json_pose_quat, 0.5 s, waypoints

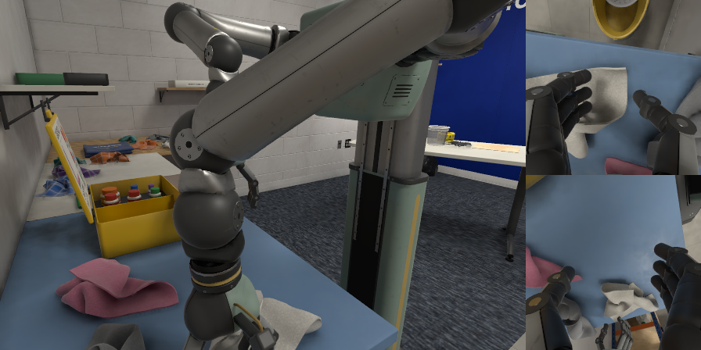R 420 -16 165, 0 0 -100, -94 33 0, 100, tips 0 -59 145, 23 57 147, 0 59 147, -23 58 147. L 553 286 46, -8 0 -100, 99 7 -8, 51, tips 0 34 145, 23 -35 146, 0 -35 146, -23 -35 146. Base. Camera 676 580 412, -49 -83 -28, -86 51 1
{"right": {"position": [0.420, -0.016, 0.165], "rotation": [0.000, -0.577, 0.817, 0.002], "gripper": 0.100, "thumb": [0.000, -0.059, 0.145], "index": [0.023, 0.057, 0.147], "middle": [0.000, 0.059, 0.147], "ring": [-0.023, 0.058, 0.147]}, "left": {"position": [0.553, 0.286, 0.046], "rotation": [0.029, -0.679, -0.733, 0.029], "gripper": 0.051, "thumb": [0.000, 0.034, 0.145], "index": [0.023, -0.035, 0.146], "middle": [0.000, -0.035, 0.146], "ring": [-0.023, -0.035, 0.146]}, "base": [0.000, 0.000, 0.000]}

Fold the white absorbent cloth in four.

{"right": {"thumb": [0.000, -0.060, 0.145], "index": [0.023, 0.058, 0.147]}, "left": {"position": [0.561, 0.288, 0.022], "rotation": [0.029, -0.642, -0.766, 0.029], "gripper": 0.050, "thumb": [0.000, 0.035, 0.145], "index": [0.023, -0.033, 0.147], "middle": [0.000, -0.033, 0.147], "ring": [-0.023, -0.033, 0.147]}}
